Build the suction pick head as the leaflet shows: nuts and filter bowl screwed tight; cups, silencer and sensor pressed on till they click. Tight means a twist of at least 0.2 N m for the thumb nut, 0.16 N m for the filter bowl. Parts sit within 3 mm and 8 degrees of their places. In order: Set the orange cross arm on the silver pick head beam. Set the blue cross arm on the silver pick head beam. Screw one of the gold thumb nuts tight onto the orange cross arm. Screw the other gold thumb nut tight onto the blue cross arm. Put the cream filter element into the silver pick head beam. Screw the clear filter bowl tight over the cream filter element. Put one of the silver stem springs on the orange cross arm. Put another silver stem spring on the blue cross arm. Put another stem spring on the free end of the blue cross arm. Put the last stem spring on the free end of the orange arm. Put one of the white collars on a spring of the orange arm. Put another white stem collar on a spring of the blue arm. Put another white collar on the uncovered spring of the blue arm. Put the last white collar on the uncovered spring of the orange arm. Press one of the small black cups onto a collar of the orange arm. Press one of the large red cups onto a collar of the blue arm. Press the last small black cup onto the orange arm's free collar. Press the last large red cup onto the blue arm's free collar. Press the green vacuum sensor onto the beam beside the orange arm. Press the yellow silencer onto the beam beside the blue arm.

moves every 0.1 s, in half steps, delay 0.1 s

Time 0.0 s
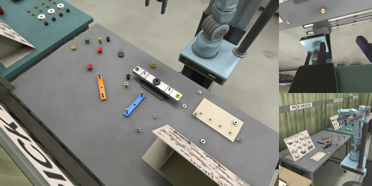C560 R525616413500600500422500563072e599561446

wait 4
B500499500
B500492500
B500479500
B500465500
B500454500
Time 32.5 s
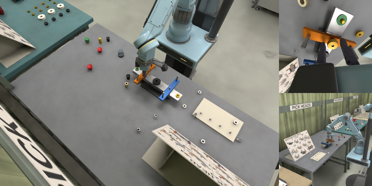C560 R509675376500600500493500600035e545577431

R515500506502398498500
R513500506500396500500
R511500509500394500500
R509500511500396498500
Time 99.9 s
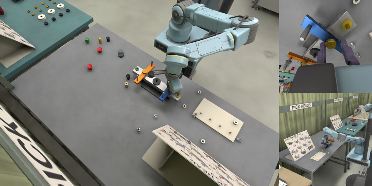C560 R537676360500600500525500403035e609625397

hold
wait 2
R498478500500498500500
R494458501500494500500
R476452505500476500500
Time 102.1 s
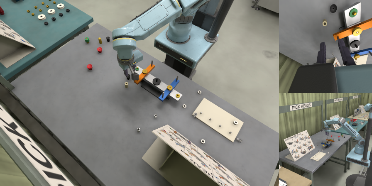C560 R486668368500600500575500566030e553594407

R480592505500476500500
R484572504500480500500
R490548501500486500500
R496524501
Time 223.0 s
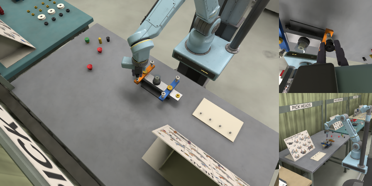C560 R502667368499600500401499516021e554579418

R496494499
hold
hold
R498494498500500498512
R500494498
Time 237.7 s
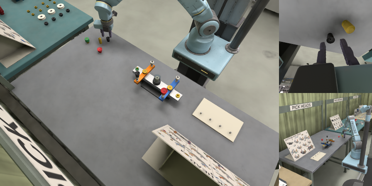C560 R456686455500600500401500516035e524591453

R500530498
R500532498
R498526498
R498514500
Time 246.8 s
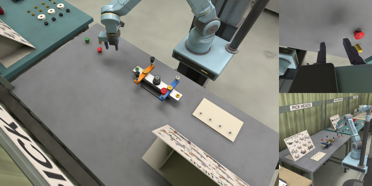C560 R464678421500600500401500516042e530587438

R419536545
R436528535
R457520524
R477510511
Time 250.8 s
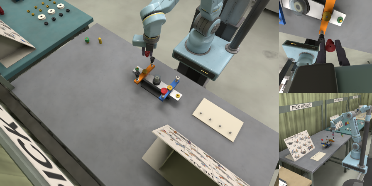C560 R519655387500600500401500516023e572566435

R591514442
R591518444
R593518443
R587516444
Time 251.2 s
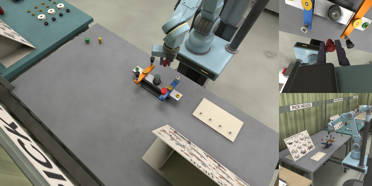C560 R539659375500600500401500516023e577566433

R571514456500500500500
R549510471
R522504485
hold
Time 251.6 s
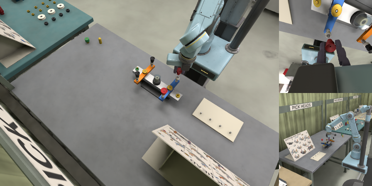C560 R550661368500600500401500516024e579566430

R500500500
hold
R500500500500500500493
R500506498
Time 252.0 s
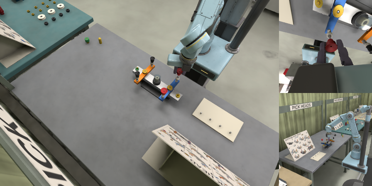C560 R550661368500600500401500516027e579566430

R500512498
R500516498
R500516500
R500514500
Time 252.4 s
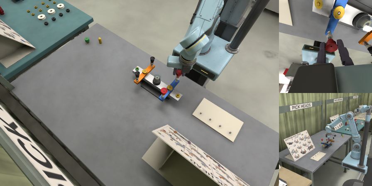C560 R550664367500600500401500516028e578567428

R500512500
hold
hold
hold
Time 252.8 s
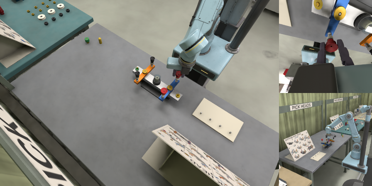C560 R550665367500600500401500516028e578567427

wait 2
R500504500
R500510500
R500516500
R500518500
R500520500
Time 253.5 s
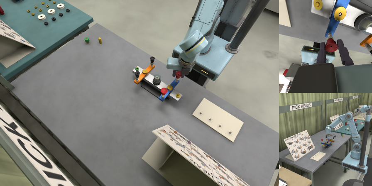C560 R550666368499600500401499516028e578567427

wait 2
R498512500
R498506500
R498500500
R500496498
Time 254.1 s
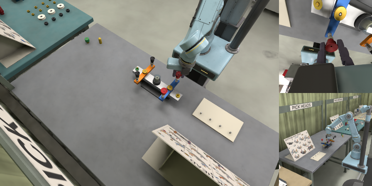C560 R550666368499600500401499516028e578568427

R500494498
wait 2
R502494498500500498512
hold
R502496500
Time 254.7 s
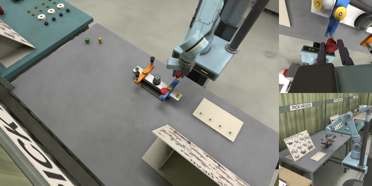C560 R551666367499600500401499516034e578567427

hold
hold
hold
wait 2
R500476500
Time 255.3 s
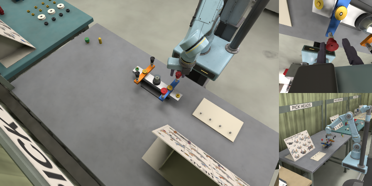C560 R551666367500600500401500516040e578567427

R498454500
R487442510
R470450520
R444472538
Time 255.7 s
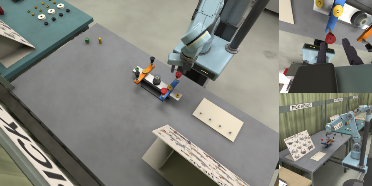C560 R549656369500600500401500516040e580565433

R422498551
R409510560
R409512560
R409512562
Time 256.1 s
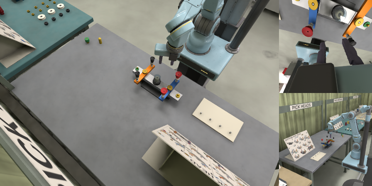C560 R532655380500600500401500516040e575566435

R409512560500500500497
R411514560
R409516560
R411522560
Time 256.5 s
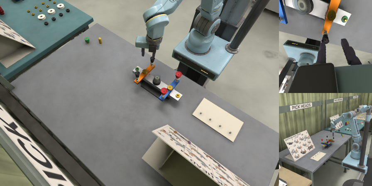C560 R512658393500600500401500516037e567568435

R409526560
R411528560
R413526558
R413526560
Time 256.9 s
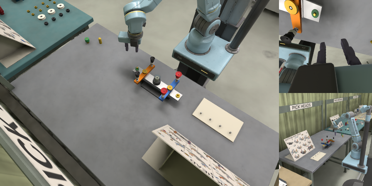C560 R492664406500600500401500516037e554573436

R411528560
R411528560
R413528558
R411528558
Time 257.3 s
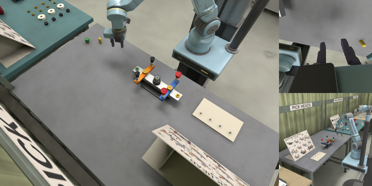C560 R472670419500600500401500516037e539581438

R413528558
R411528560
R411528560
R413526558
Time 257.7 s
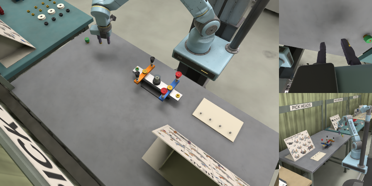C560 R453676432500600500401500516037e524592443

R413528558
R413528558
R417526557
R433522545
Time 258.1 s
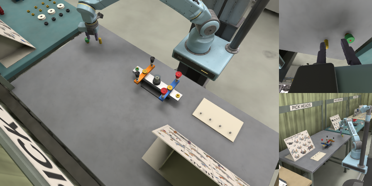C560 R433681445500600500401500516037e509610449

R454516530
R478508513
R495502505
hold
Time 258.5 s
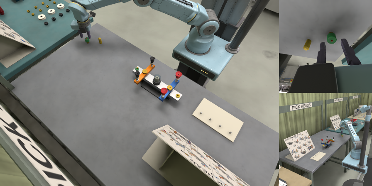C560 R425684451500600500401500516037e505618452

hold
R498516498
R498532498
R496536501
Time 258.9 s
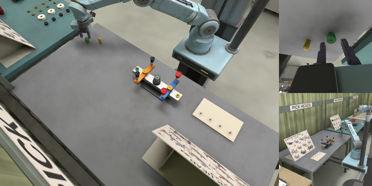C560 R425686450500600500401500516037e504619452

R496524501
R498512500
hold
hold
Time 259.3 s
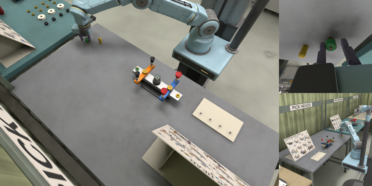C560 R424691451500600500401500516037e503621452

R498500500500500500463
hold
R500500500
hold
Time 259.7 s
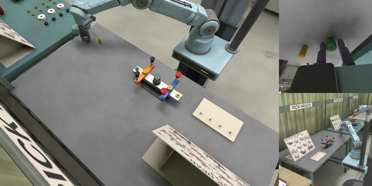C560 R424691451500600500401500516025e503621452

hold
hold
hold
hold
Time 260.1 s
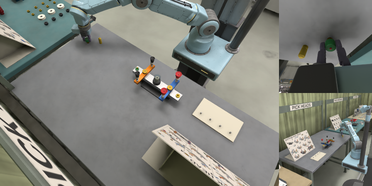C560 R424691451500600500401500516023e503621452

R509482493
R520466483
R543464462e535436471
R565474445
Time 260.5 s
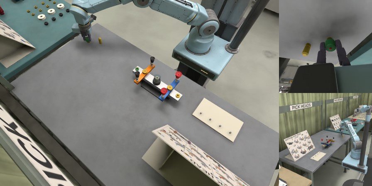C560 R427686448500600500401500516023e507613449

R580476435
R580480437
R580482433
R580480433
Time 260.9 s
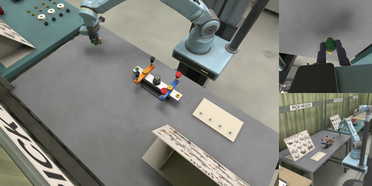C560 R445682434500600500401500516023e520597441

R580480433
R580482435
R580482435
R582480433
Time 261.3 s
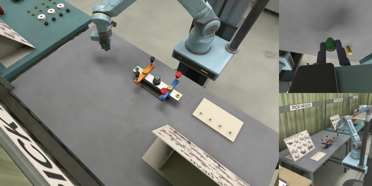C560 R462678419500600500401500516023e533586435

R580480433
R580480433
R580482433
R582482431
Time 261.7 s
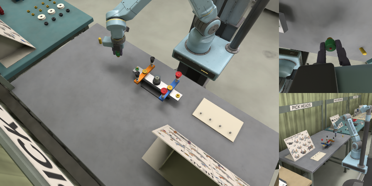C560 R480674405500600500401500516023e545579430

R580482433
R576482437
R562484449
R542490464
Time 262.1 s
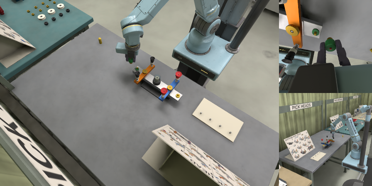C560 R498670391500600500401500516023e555574427

R520496483
hold
R500500500
hold
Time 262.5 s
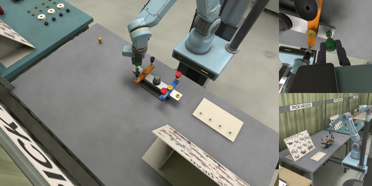C560 R501669388500600500401500516023e557574426

hold
R500508500
R500516500
R500516500
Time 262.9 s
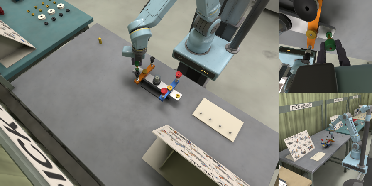C560 R501671388500600500401500516023e556574426

R500514500
R500514500
R500512500
R500506500
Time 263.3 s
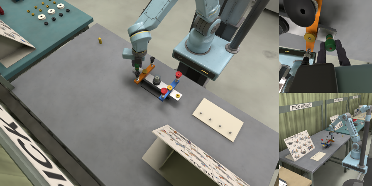C560 R502674388500600500401500516023e555575425

hold
hold
R500506500
R500514500
R500516500
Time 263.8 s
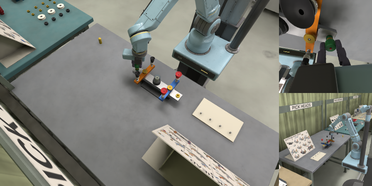C560 R502675388500600500401500516023e554575425

R500518500
hold
hold
R500512500
R500506500
